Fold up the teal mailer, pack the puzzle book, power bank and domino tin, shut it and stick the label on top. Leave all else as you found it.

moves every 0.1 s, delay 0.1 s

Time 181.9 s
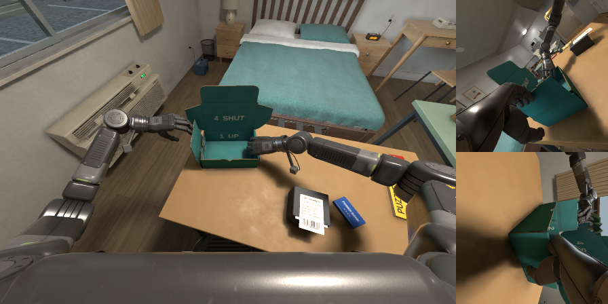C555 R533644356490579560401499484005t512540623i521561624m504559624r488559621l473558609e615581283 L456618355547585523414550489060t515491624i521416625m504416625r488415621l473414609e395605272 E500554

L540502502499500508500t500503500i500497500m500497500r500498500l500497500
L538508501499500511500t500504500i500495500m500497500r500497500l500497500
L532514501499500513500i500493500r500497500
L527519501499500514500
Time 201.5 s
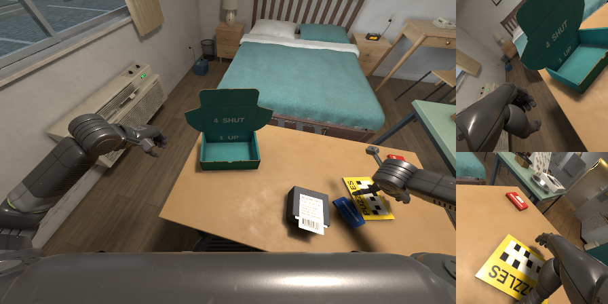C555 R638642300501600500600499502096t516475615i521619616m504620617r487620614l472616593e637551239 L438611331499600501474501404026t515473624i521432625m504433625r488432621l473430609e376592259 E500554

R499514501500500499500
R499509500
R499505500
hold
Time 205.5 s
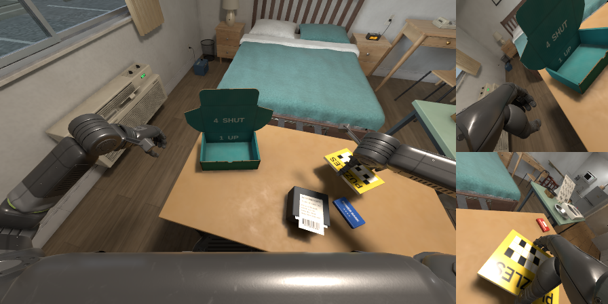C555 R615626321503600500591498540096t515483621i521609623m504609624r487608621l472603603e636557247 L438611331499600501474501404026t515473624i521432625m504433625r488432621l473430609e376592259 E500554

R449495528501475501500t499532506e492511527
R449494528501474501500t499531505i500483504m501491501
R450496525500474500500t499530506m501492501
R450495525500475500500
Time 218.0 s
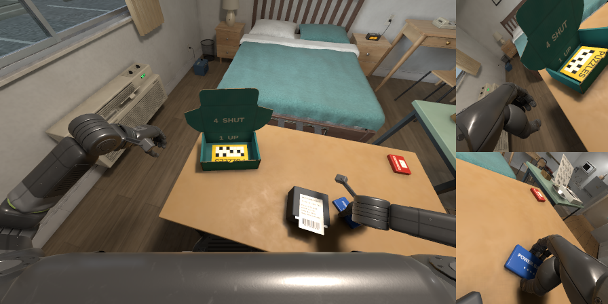C555 R613648286501600500595499532053t515512624i521580625m504580625r487580622l473576609e637553238 L438611331499600501474501404026t515473624i521432625m504433625r488432621l473430609e376592259 E500554

Ri500485498l500499500
R499498501t501527495i500486498
R500492501t501526495i500487498
R501483503t501524496
R506472517i500488499m501492499
R509464534500499500500t500523496
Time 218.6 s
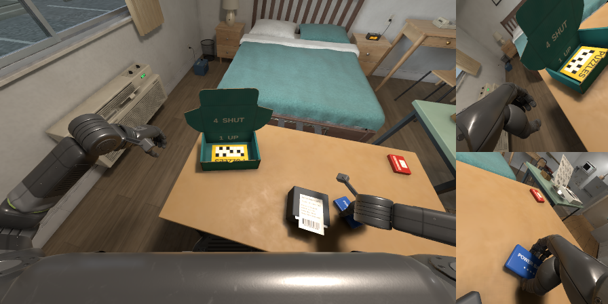C555 R613645286500600500595500532052t515512624i521580625m504580625r487580622l473575609e637551237 L438611331499600501474501404026t515473624i521432625m504433625r488432621l473430609e376592259 E500554

R504463544500494500500
R492467546500489500500
R477476545500484500500t500522496i500489498
R465485543500481500500t500521497
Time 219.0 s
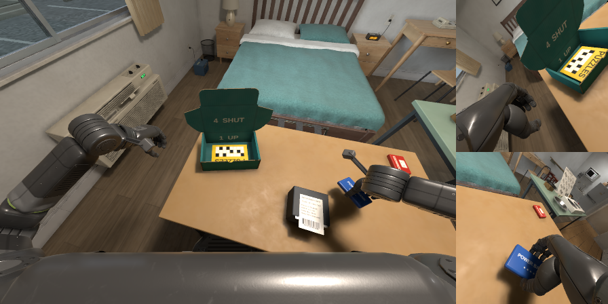C555 R614631302500600500592500539053t515512624i521580626m504580626r487580622l473575609e637549237 L438611331499600501474501404026t515473624i521432625m504433625r488432621l473430609e376592259 E500554

R458490541500479500500
R455493539500479500500m500493499e493523536
R455494538501479500500t500522497
R455494538501479500500
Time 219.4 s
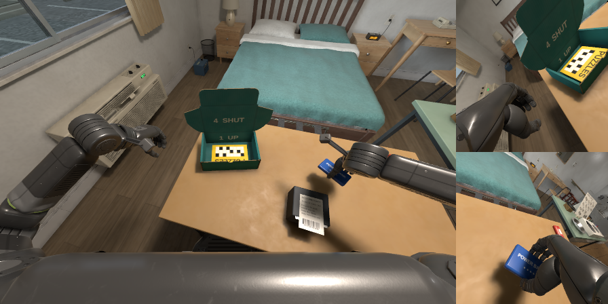C555 R598626319500600499577501564053t515512624i521580625m504580626r487580622l473575609e635560250 L438611331499600501474501404026t515473624i521432625m504433625r488432621l473430609e376592259 E500554

R454494537500480500500
R454494536500480500500t501523496m500492498r501497499
R452495531500480501500
R448496526501479501500
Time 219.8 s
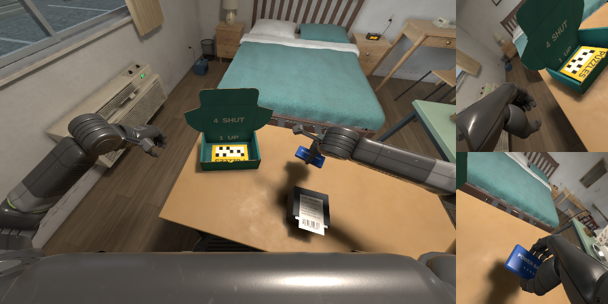C555 R579624335501600499554500584053t515512624i521580625m504580626r487580622l473575609e629568266 L438611331499600501474501404026t515473624i521432625m504433625r488432621l473430609e377591259 E500554

R445496519501479500500e477510534
R444498513501480500500e476508532
R442499507500480500500e475509530
R441500503500480501500e472510529
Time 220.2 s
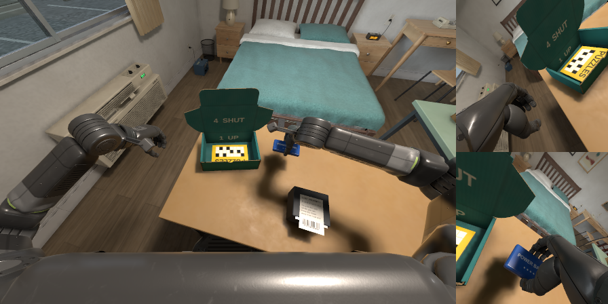C555 R557623344500600500527500596053t515512624i522580625m504580625r488580622l473575609e619573281 L438611331499600501474501404026t515473624i521432625m504433625r488432621l473430609e377592258 E500554

R441499502500481501500e471509528
R442499502500484500500e467509528
R443499502500491500500e461510529
R442499503e453510530
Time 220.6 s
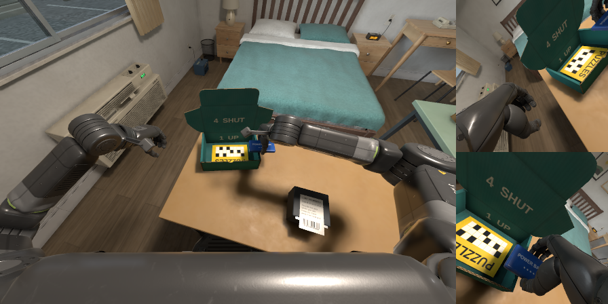C555 R535623346500600499502501600053t515512624i522580625m504580625r488580622l473575609e607577293 L438611331500600501474501404026t515473624i521432625m504433625r488432621l473430609e377591258 E500554

R442500503e449510527
R442499502e447508524
R443499502e446505520
R447499502e449503515
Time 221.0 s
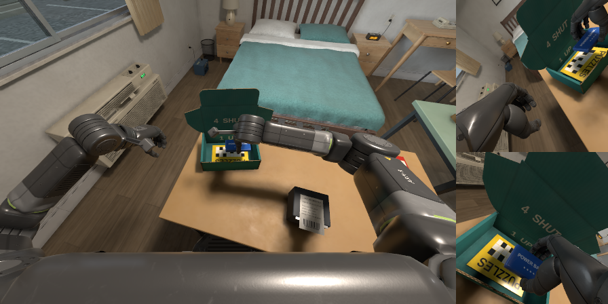C555 R507624347500600499497501600053t515512624i522580625m504580625r488580622l473575609e585581305 L438611331500600501474501404026t515473624i521432625m504433625r488432621l473430609e377592258 E500554

R467498501
R489499499
R502499499
hold
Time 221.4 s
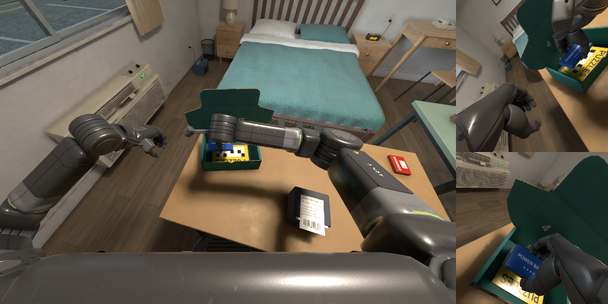C555 R492624348501600499497501600053t515512624i522580625m504580625r488580622l473575609e572582309 L438611331500600501474501404026t515473624i521432625m504433625r488432621l473430609e378592258 E500554

hold
hold
hold
R502498498
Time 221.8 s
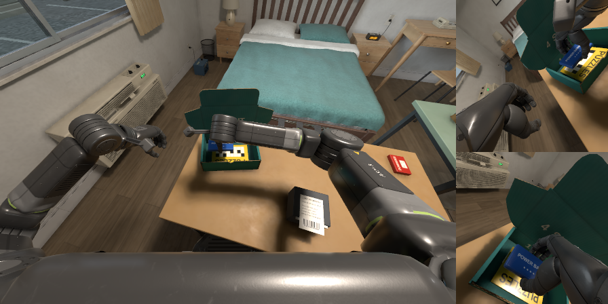C555 R492624348500600499497501600053t515512624i522580625m504580625r488580622l473575609e571582309 L438611331500600501474501404026t515473624i521432625m504433625r488432621l473430609e377592258 E500554

hold
hold
hold
hold
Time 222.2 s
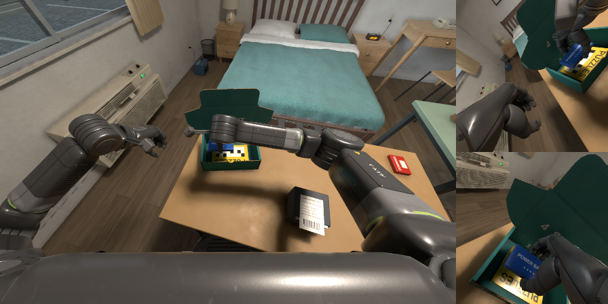C555 R493624348500600499497501600053t515512624i522580625m504580625r488580622l473575609e572582309 L438611331500600501474501404026t515473624i521432625m504433625r488432621l473430609e377592258 E500554

R501504502
R501512505
R501523505
R501530503
R500533500
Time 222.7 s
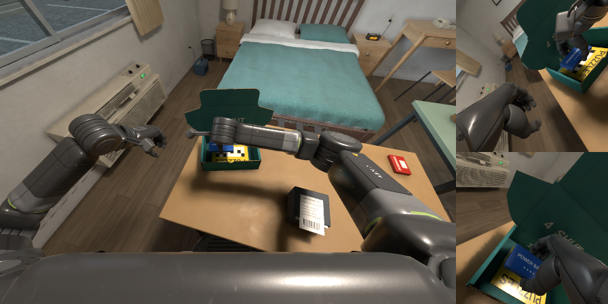C555 R493629350500600499497501600053t515512624i522580625m504580625r488580622l473575609e572584308 L438611331500600501474501404026t515473624i521432625m504433625r488432621l473430609e377592258 E500554

R500530500e499511495
R501523499
R501514499t500518498i500491499m500494499r500498500
R501506499t500506500i500497500m500498500r500499500
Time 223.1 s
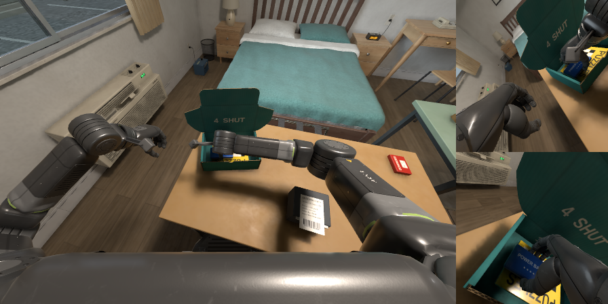C555 R493642350500600499497501600053t515512624i522580625m504580625r488580622l473575609e571589306 L438611331500600501474501404026t515473624i521432625m504433625r488432621l473430609e377592258 E500554

Rt500499500i500501500m500501500r500501500l500501500
Rt500499500i500502500l500502500
Rt500499500i500502500m500502500r500503500l500503500
Rt500498500i500502500m500503500r500503500l500503500
Rt500495500i500505500m500506500r500506500l500507500
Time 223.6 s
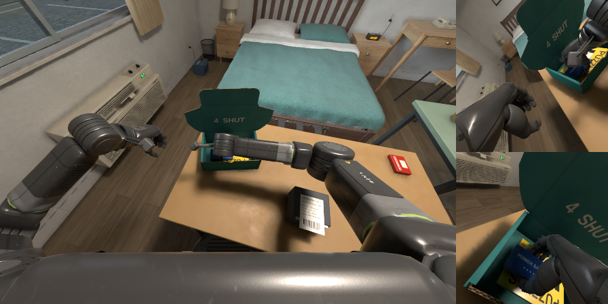C555 R493644350500600500497500600057t515509625i522582625m504581625r488581622l473577609e571590305 L438611331500600501474501404026t515473624i521432625m504433625r488432621l473430609e377592259 E500554

Ri500506500m500507500r500506500l500512500
Rt500497500m500504500l500510500
hold
Rt500501500l500501500
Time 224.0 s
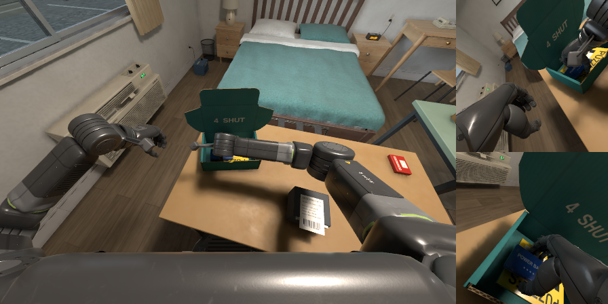C555 R493644350500600499497501600067t515505625i522587625m504588625r488588622l473589609e571590305 L438611331500600501474501404026t515473624i521432625m504433625r488432621l473430609e377592259 E500554

Rt500501500i499500500
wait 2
R501491499
R502481499t500497500i500503500m500503500r500503500l500504499
R505461498501502500500t500491500i500509500m500509500r500509500l500508497
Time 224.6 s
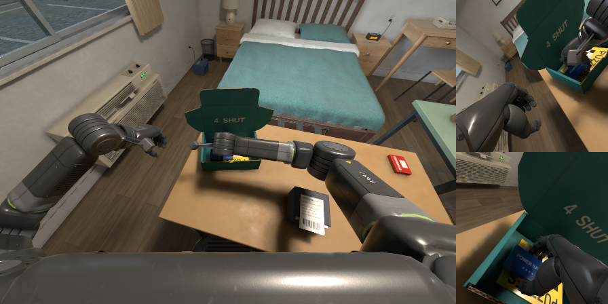C555 R493642350500600499497501600067t515506625i521588625m504588625r488588622l473589609e571590305 L438611331500600501474501404026t515473624i521432625m504433625r488432621l473430609e377592259 E500554

R514447495500505500500t500486500i500514500m500514500r500512500l499511495e510478509
R534454493500506500500t500484498i500516498m500517499r500514499l500509496e528479502
R556473491500507500500t500484495i500515495m500517496r500517496l499513492e547486491
R568488490500507500500t500489495l499512492e557492481
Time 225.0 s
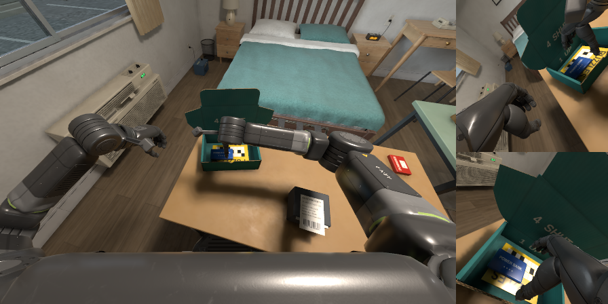C555 R502625348500600500504500600096t515490624i521604624m504604625r488603621l473600605e577583307 L438611331500600501474501404026t515473624i521432625m504433625r488432621l473430609e378592258 E500554

R571493491499507500500i500506497e558492475
R570495491499506500500e556490469
R569495491500506500500l500503498e555488464
R568495491500506500500e551484461
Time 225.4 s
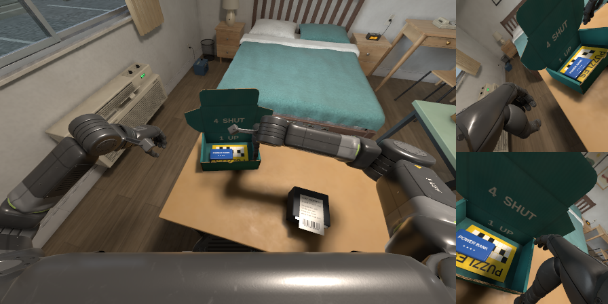C555 R531622344500600500514500599096t515482619i521612621m504613622r488613618l472607600e601579297 L438611331500600501474501404026t515473624i521432625m504433625r488432621l473430609e377592258 E500554

R569496491499507499500l499503498
R569495491499507499500
R570496491500506500500
R569495492500506500500
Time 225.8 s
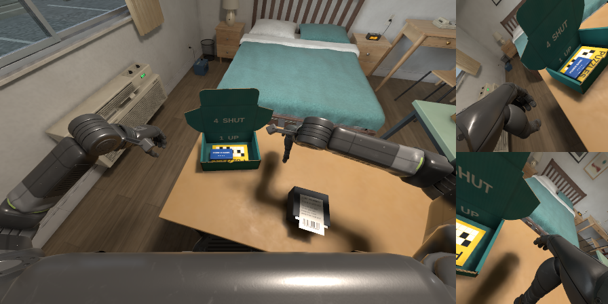C555 R560620340500600500523500597096t515481619i521612621m504613622r488613618l472610598e621572279 L438611331500600501474501404026t515473624i521432625m504433625r488432621l473430609e377592258 E500554

R568495492500506500500
R568495492500507500500
R569496491500507500500
R568498491500505500500
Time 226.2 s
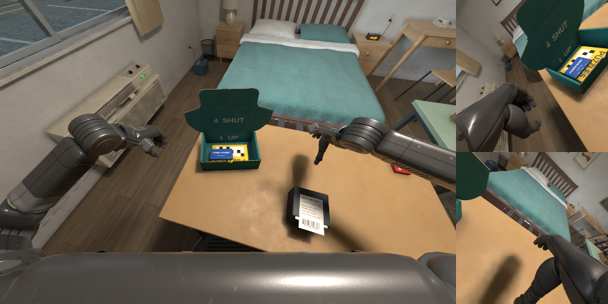C555 R589618337500600500532500595096t515481619i521612621m504613622r488613618l471611598e633561257 L438611331500600501474501404026t515473624i521432625m504433625r488432621l473430609e376592259 E500554

R568501492500503500500
R567507492
R566512492
R567515491
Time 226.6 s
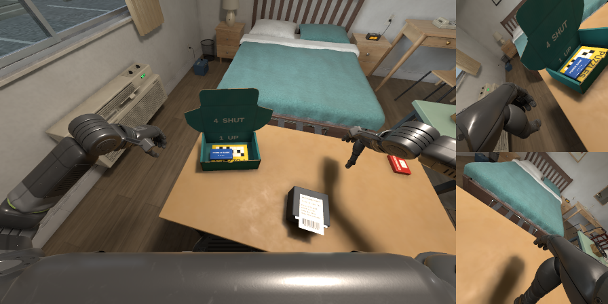C555 R618620333499600500535500594096t515481619i521612621m504613622r488613618l471611598e637551240 L438611331500600501474501404026t515473624i521432625m504433625r488432621l473430609e376592259 E500554

R567515492
R566515492
R565514491
R566514491
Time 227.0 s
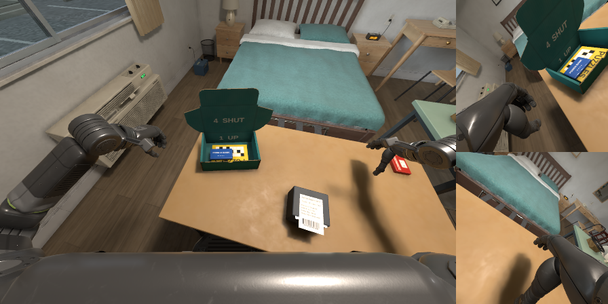C555 R646627329499600500536501593096t515481619i521612621m504613622r488613618l471611598e637546235 L438611331499600501474501404026t515473624i521432625m504433625r488432621l473430609e376592259 E500554

R566514492
R567515492500500499500
R562513493
R539508495
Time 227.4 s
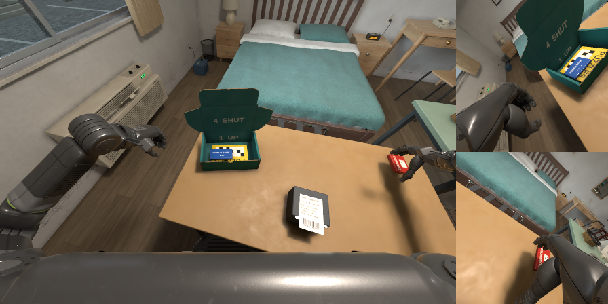C555 R674633325499600500536500593096t515481619i521612621m504613622r488613618l471611598e636550238 L438611331499600501474501404026t515473624i521432625m504433625r488432621l473430609e376592259 E500554

R513502498
hold
R498498500
B500499501
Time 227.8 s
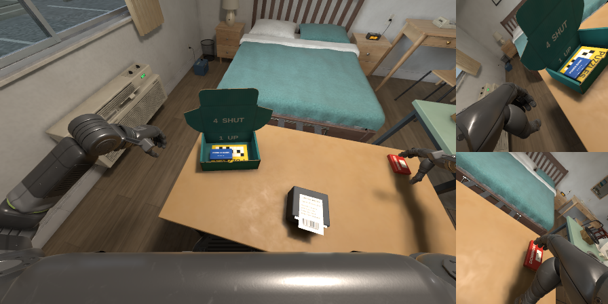C555 R681635324500600500536500593096t515481619i521612621m504613622r488613618l471611598e636553242 L437611331499600501474501404026t515473624i521432625m504433625r488432621l473430609e376591259 E500554

B497492506
B492478514
B487465523
B484456529
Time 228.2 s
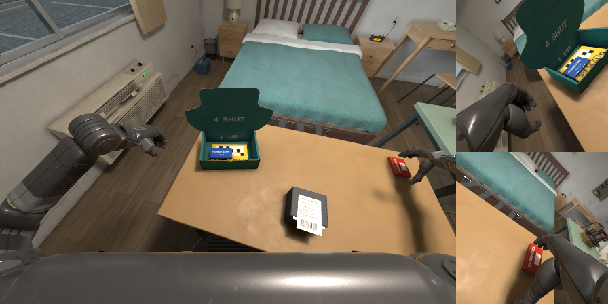C555 R682634323501600500536500593096t515481619i521612621m504613622r488613618l471611598e637554240 L438612331500600501474501404026t515473624i521432625m504433625r488432621l473430609e377591260 E500554

B484456529
B486462525
B490475517
R493495503500500499500
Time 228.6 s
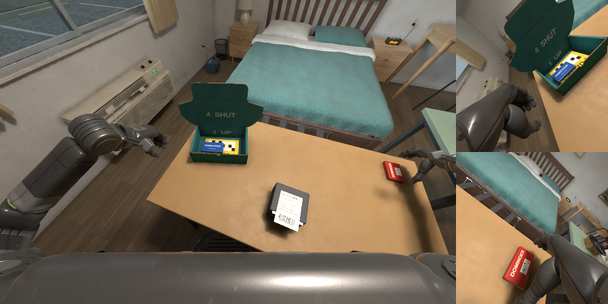C555 R680636324499600500536500593096t515481619i521612621m504613622r488613618l471611598e632554242 L437610332499600502473501404026t515473624i521432625m504433625r488432621l473430609e372592261 E500554

hold
hold
hold
hold
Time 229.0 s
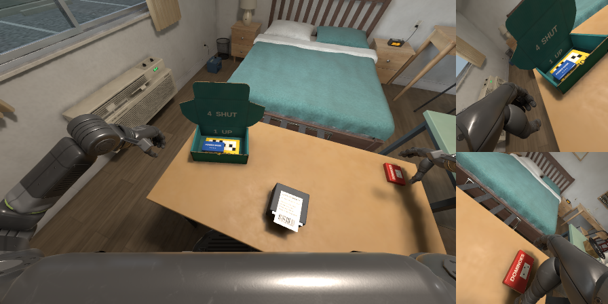C555 R681634324501600500536500593096t515481619i521612621m504613622r488613618l471611598e638553241 L437611331500600501474501404026t515473624i521432625m504433625r488432621l473430609e377591258 E500554

hold
hold
hold
hold
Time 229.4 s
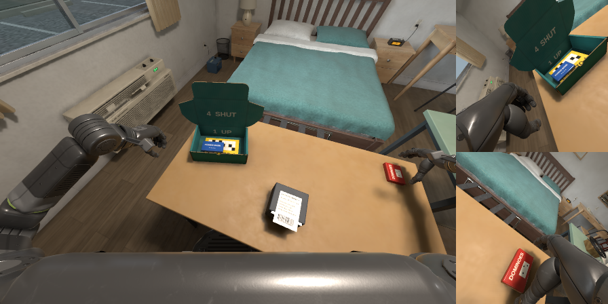C555 R680635324500600500536500593096t515481619i521612621m504613622r488613618l471611598e636553242 L437611331499600501474501404026t515473624i521432625m504433625r488432621l473430609e376592259 E500554

hold
R499501501
R500513502
R500525503
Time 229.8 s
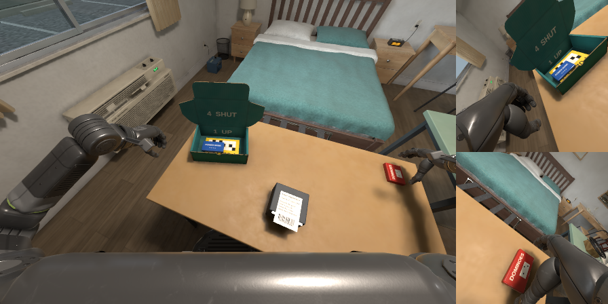C555 R681635324500600500536500593096t515481619i521612621m504613622r488613618l471611598e636554242 L438611331499600501474501404026t515473624i521432625m504433625r488432621l473430609e376592259 E500554

R499527503
R499523501
R499516500
R499511500
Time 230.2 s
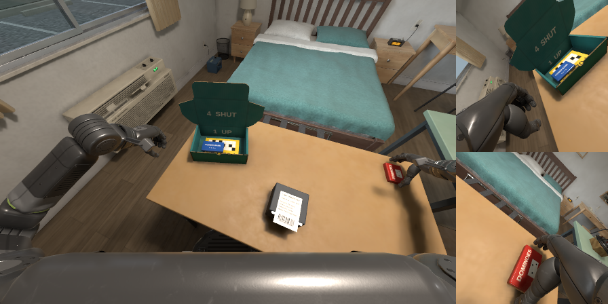C555 R681646325500600500536500593096t515481619i521612621m504613622r488613618l471611598e635559246 L437611331499600501474501404026t515473624i521432625m504433625r488432621l473430609e376592259 E500554

hold
hold
hold
R499499500t500505503i500494503m500494503r500495503l501491506
Rt500510505i500489505m500489504r500489504l501487508
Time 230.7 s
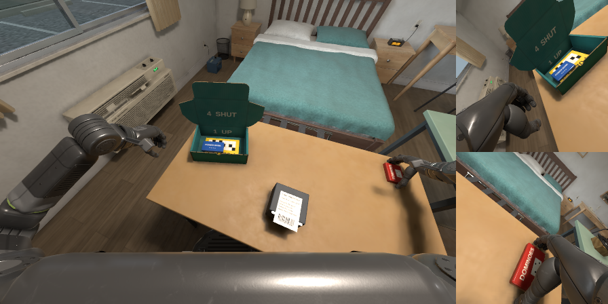C555 R681649325500600500536500593096t515481619i521612621m504613622r488613618l471610598e635562247 L437611331499600501474501404026t515473624i521432625m504433625r488432621l473430609e376592259 E500554

Rt500511505i500488504m500488503r500488503
Rt500511503i500489502m500489501r500489501l500497502
Rt500505502i500499501m500499501r500496500
Rt500522504i500492503m500497501l500501499
